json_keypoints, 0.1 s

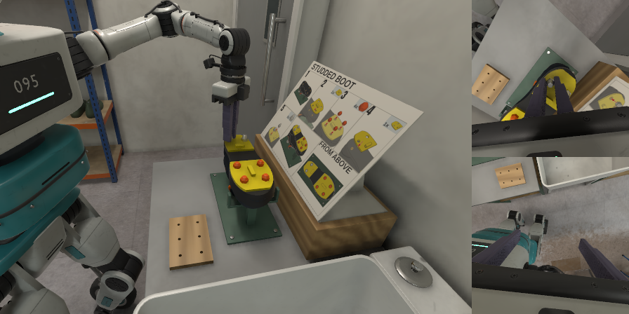R 235 -229 446, 0 0 -100, 0 -100 0, 128. L 473 278 181, 0 0 -100, 38 92 0, 17. Base. Camera 549 -387 536, -7 84 -54, 99 12 6
{"right": {"points": [235.1, -229.3, 566.4, 235.1, -155.3, 446.5, 235.1, -303.3, 446.4]}, "left": {"points": [472.7, 278.6, 300.5, 480.0, 295.3, 180.5, 465.9, 261.1, 180.6]}, "base": [0.0, 0.0, 0.000]}

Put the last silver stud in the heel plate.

{"right": {"points": [235.6, -229.3, 566.6, 235.6, -155.3, 446.6, 235.5, -303.3, 446.6]}, "left": {"points": [473.9, 278.0, 298.6, 481.6, 283.9, 178.6, 466.1, 271.2, 178.6]}}
